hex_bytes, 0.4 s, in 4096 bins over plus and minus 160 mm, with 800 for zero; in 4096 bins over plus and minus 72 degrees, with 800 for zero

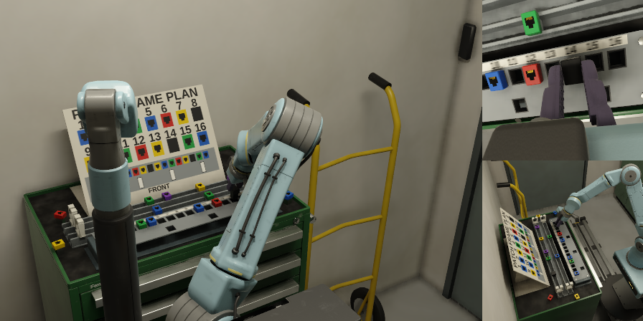R -16 798 1394, -27 83 48, 87 0 50, 18. Base. Camera 886, 1 46 89, 100 -1 0

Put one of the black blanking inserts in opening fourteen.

76E8008E48007F57F5FFF800800800
